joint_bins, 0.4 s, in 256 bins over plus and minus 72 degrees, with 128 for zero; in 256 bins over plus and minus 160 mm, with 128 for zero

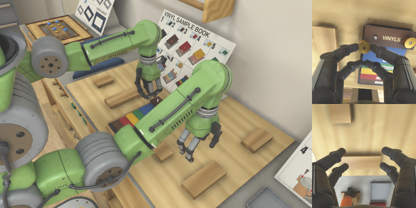R joints 4 -15 83 50 105 164 100, 493 -231 884, 0 0 -100, 100 2 0, 71, tips 18 -43 147, 18 43 147, -18 43 146, -18 -43 146. L joints -14 -4 96 10 44 -127 155, 530 86 861, 0 0 -100, 10 -99 0, 20, tips 18 18 146, 18 -18 146, -18 -7 143, -18 7 142. Torso joints 628. Base. Camera 120 -510 1447, 45 60 -66, 81 -59 2

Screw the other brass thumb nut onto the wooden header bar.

128 128 128 128 128 128 128 143 128 128 128 128 128 128 128 128 128 128 128 128 124 130 126 127 127 130 131 9 128 130 128 128 126 128 128 127 128 128 129 128 128 128 128 128
